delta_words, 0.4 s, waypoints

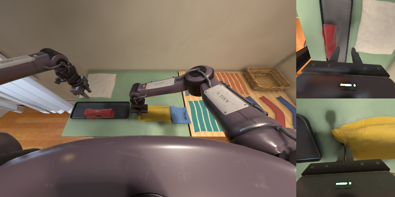R -57 709 269, 0 100 0, 100 0 -2, 4. L -402 565 355, 0 100 0, 0 0 100, 37. Base. Head 0 60. Camera 1508, 0 87 49, 100 0 0

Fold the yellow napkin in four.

R right 39 up 41 near 1 tipaway 2 tipleft 3 close 4 L right 0 B500500500 E500499
